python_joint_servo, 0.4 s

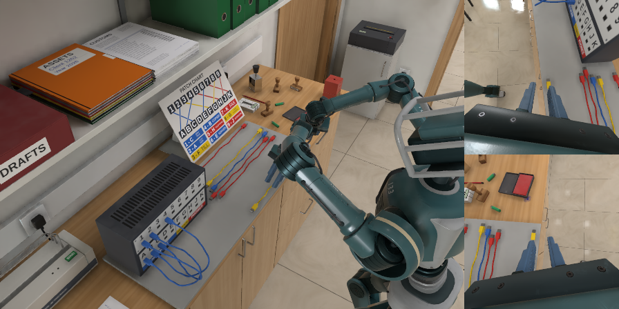R joints 113 26 -117 89 -97 91 120, 551 -220 155, 25 -47 -84, -88 -48 1, 25. L joints 117 5 -123 82 -76 99 148, 488 119 157, 6 60 -80, 99 -12 -1, 25. Torso joints 403. Base. Camera -94 919 1150, 52 -54 -66, -72 -69 0
right.servo_j([1.969, 0.459, -2.039, 1.556, -1.696, 1.591, 2.098])
right.gripper.move(0.025)
left.servo_j([2.042, 0.079, -2.144, 1.433, -1.322, 1.723, 2.586])
left.gripper.move(0.025)
torso.move(0.403)
base.move(0.000, 0.000, 0.000)

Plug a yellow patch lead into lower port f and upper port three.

right.servo_j([1.744, 0.239, -2.057, 1.104, -1.673, 1.585, 2.199])
left.servo_j([1.767, -0.099, -2.249, 0.920, -1.314, 1.779, 2.589])
